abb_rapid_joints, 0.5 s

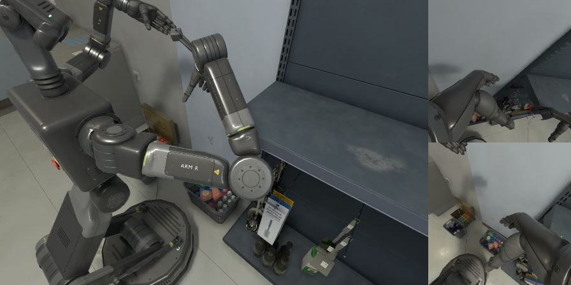R joints 78 63 -32 126 104 -90 60, 343 -181 1135, -23 43 -87, 96 26 -12, 96, tips 15 -12 123, 21 106 124, 4 106 125, -13 107 122, -28 104 102. L joints 88 37 -31 107 -93 89 -86, 447 79 1268, -10 -86 -51, -97 -3 23, 96, tips 15 12 123, 21 -106 124, 4 -106 125, -13 -107 122, -28 -104 102. Torso joints 265. Camera -73 -642 1501, 52 48 -70, 65 -76 -3
T_ROB_R: MoveAbsJ [77.7,63.4,-31.9,126.2,103.6,-90.2,59.9], vmax, fine, tool0;
T_ROB_R: g_MoveTo 96.0;
T_ROB_R: Set_thumb [14.9,-12.0,123.1];
T_ROB_R: Set_index [21.1,105.6,124.2];
T_ROB_R: Set_middle [3.9,106.3,125.3];
T_ROB_R: Set_ring [-12.5,106.7,121.6];
T_ROB_R: Set_little [-28.1,104.4,102.2];
T_ROB_L: MoveAbsJ [87.6,37.1,-30.7,106.8,-93.1,89.3,-85.5], vmax, fine, tool0;
T_ROB_L: g_MoveTo 96.0;
T_ROB_L: Set_thumb [15.0,11.9,123.1];
T_ROB_L: Set_index [21.1,-105.6,124.2];
T_ROB_L: Set_middle [4.0,-106.2,125.3];
T_ROB_L: Set_ring [-12.6,-106.9,121.5];
T_ROB_L: Set_little [-28.2,-104.4,102.2];
Set_torso [264.6];

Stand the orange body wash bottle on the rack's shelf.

T_ROB_R: MoveAbsJ [61.3,60.3,-34.3,136.1,95.7,-74.9,42.8], vmax, fine, tool0;
